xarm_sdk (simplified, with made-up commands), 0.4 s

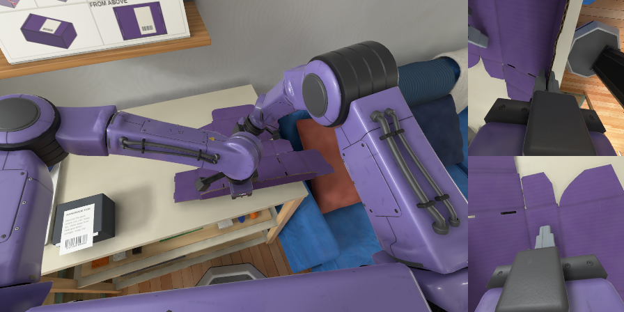R 542 -48 800, -5 50 -86, 99 10 1, 0. L 367 -41 865, 11 1 -99, -99 -10 -11, 7. Base. Head -6 57. Camera 118 -7 1421, 54 -6 -84, -11 -99 0
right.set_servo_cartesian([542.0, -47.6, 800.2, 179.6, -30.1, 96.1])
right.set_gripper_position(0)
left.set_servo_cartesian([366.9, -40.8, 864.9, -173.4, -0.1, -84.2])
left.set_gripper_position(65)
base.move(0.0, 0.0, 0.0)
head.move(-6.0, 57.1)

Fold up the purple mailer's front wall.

right.set_servo_cartesian([541.3, -48.0, 793.8, 179.8, -29.9, 96.0])
right.set_gripper_position(4)
left.set_servo_cartesian([367.8, -41.0, 864.2, -174.2, 0.0, -84.1])
left.set_gripper_position(426)
head.move(-6.1, 56.9)
